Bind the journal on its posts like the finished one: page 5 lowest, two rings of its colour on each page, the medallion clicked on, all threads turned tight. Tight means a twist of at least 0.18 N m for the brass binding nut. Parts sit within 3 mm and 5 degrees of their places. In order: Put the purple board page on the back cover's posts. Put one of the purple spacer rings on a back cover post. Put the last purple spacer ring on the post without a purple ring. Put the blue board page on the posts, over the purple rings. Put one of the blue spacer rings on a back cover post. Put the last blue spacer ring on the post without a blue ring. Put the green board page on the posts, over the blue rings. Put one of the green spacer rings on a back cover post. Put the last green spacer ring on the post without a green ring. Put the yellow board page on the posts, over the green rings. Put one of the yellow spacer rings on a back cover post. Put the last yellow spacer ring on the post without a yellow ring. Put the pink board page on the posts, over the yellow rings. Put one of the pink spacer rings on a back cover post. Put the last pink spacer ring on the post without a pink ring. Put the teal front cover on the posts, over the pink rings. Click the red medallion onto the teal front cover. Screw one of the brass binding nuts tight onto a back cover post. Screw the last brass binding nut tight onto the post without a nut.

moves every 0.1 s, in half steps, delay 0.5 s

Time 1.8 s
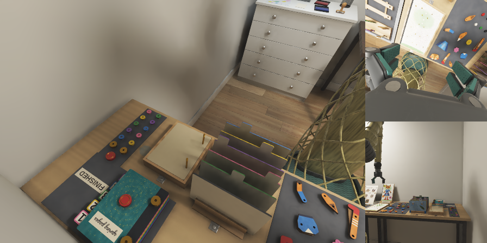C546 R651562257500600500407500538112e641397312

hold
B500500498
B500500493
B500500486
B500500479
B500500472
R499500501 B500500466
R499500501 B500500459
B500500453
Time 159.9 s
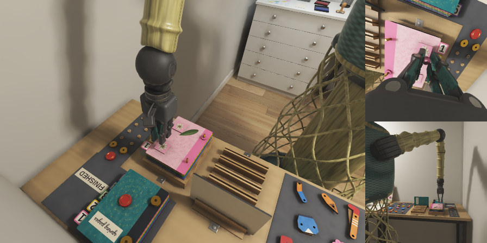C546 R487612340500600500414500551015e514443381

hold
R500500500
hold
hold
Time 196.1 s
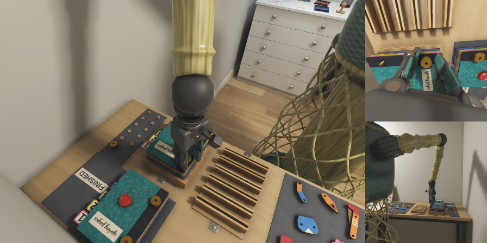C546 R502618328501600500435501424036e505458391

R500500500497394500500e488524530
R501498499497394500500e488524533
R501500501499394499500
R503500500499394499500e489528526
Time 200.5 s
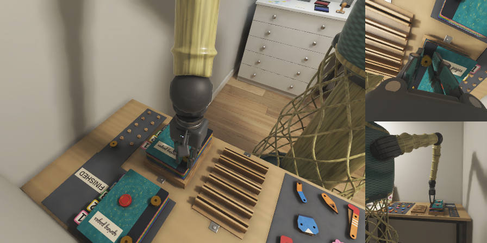C546 R502618328501600500422501563022e514450375

R500502500503612503500
R500504500503612503500
R500504500501612501500e529500461
R500504500501612501500
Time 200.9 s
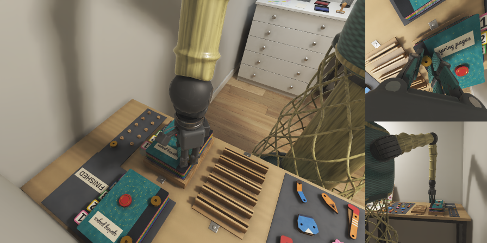C546 R502618328501600500495500600022e521447365

R500504500503610500500
R500504500501610501500
R500504500501598501500
R500504500501556501500
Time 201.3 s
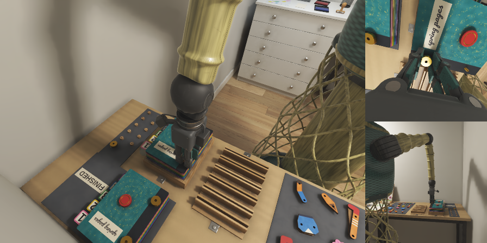C546 R502618328501600500571500570022e528446356

R500504500500518500500
R500504500500502500500
hold
R500504500500498500510
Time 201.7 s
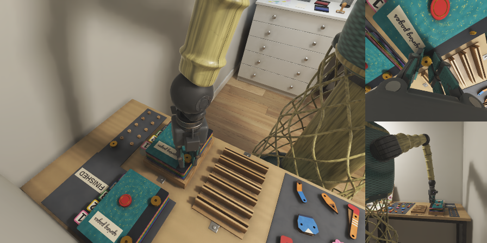C546 R502618328501600500600499499022e534447348

R500504500500498500509
hold
hold
R503498500500484500500
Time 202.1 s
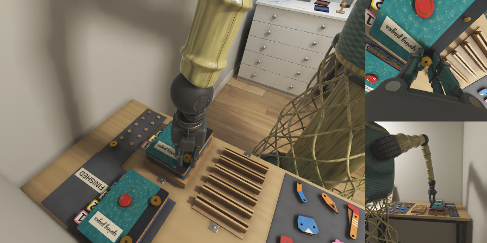C546 R502618328501600500599499490022e535447347

R503498500500444500500
R500500500500406500500e472498531
R500500500499390499500
R500500500500388497500
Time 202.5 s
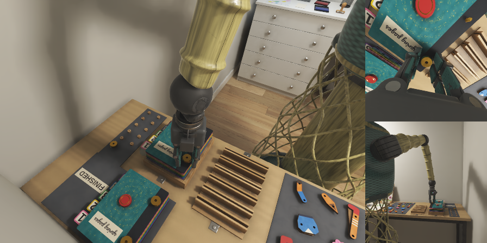C546 R502619328501600500600499491031e535447347

R500500500500390500500
R501498499500390500500
R501498499499390499500e467504543
R500500500499390499500
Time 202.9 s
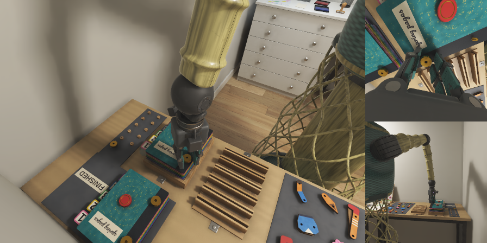C546 R502618328501600500588499548031e530447353

R497500503499390499500
R501500501500388500500e464510551
R501500499500388500500
R501500501500390497500
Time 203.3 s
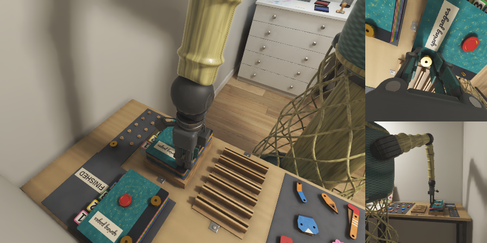C546 R502618328501600501524499597031e524447360

R500498500499390499500
R500500500499388499500
R501500499499388499500
R500500500499390499500
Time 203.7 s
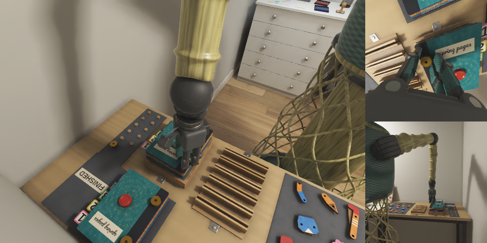C546 R502618328500600501444499583031e517449371

R500500500499390499500e468528556
R501500501499390499500
R500500500497392500500e475530548
R500500500497392500500
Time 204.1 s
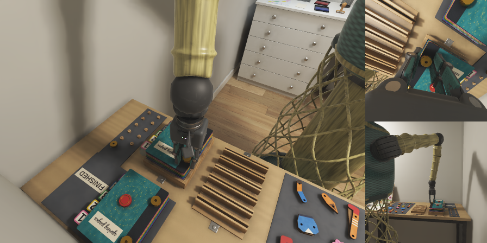C546 R502618328501600501401501514031e509454383

R500500500500394500500e482526538
R501498499500394500500
R501500499499394499500e485526536
R500500500499394499500
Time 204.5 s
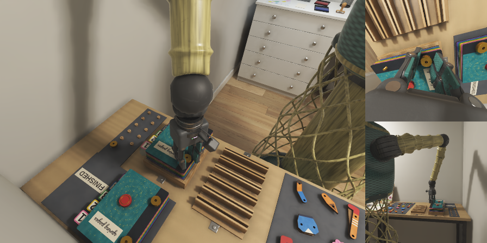C546 R502618328500600500422501437031e503460395

R500498500499396499500e484534543
R501500499499396499500
R499500501499398499500e490524527
R500498500499400499500
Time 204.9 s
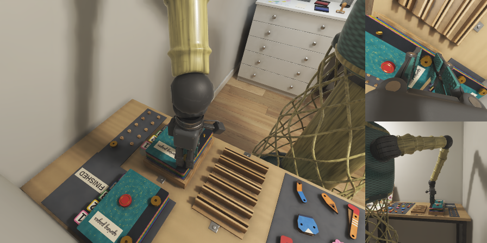C546 R502618328500600501491501400031e499466402

R501500499499400499500e495514517
R501500499499398499500e493522518
R500500500499414499500e492526526
R500500500499452501500
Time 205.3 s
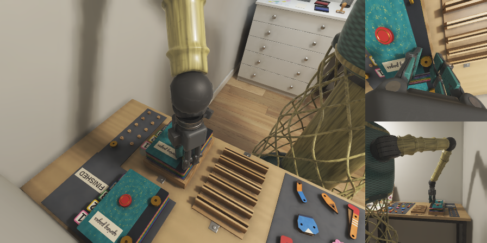C546 R501618328501600501563500423031e497471409

hold
hold
hold
R500500500500500500481
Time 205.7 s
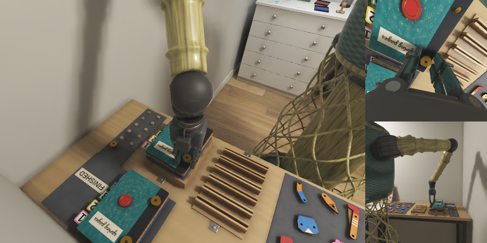C546 R501617328501600501598499482031e495475413

hold
hold
hold
R500498500500516500500e499504504
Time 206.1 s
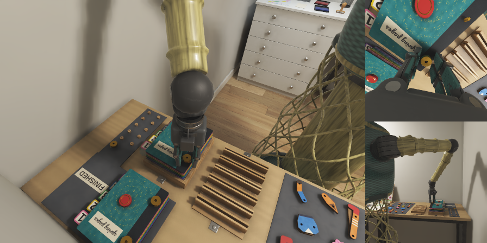C546 R501618328500600500599500489031e495476414

R500500500500556500500e504488487
R500500500500588500500
R500500500501600499500
R500500500501602499500e505484483
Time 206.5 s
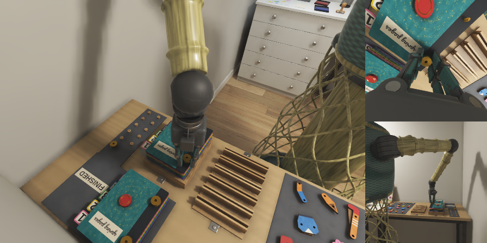C546 R501618328500600500599500489022e495476414

R500500500501602501500e505486483
R503500500501602501500
R503500500503602500500e507484482
R503500500503602500500
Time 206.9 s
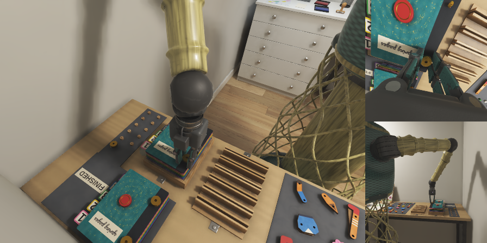C546 R501618328501600500579499439022e496472411

R503500500503602500500e508482477
R501500499503604500500
R501500499503606500500e511480472
R503500500503606500500
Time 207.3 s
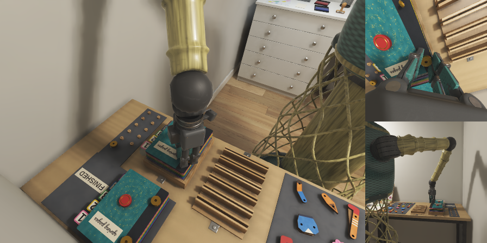C546 R501618328501600499515499401022e497469407

R503500500503606500500e515478464
R503500500503608500500
R500502500503608500500e518476462
R500502500503608500500
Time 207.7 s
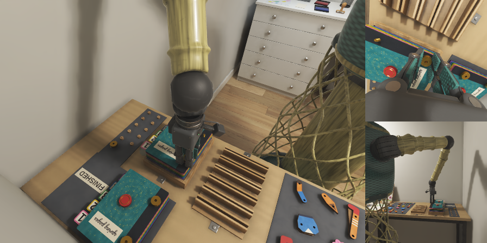C546 R501618328500600499441499419022e500465402

R500502500503610500500
R500502500503612500500e528474449
R500502500501612501500
R501502501501612501500
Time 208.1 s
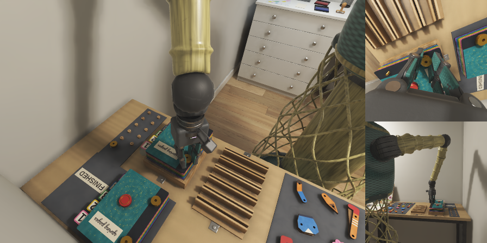C546 R502618328500600499401500486022e503459394

R500502500501612501500e537478439
R500502500503612500500
R500502500503612500500
R500502500503612500500
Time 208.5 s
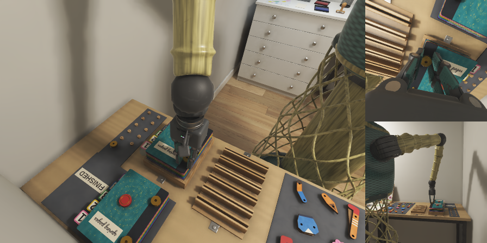C546 R502618328500600500422500563022e509453383

R500502500504612501500e538490444
R500502500504612501500
R500502500501612501500
R500502500501610501500
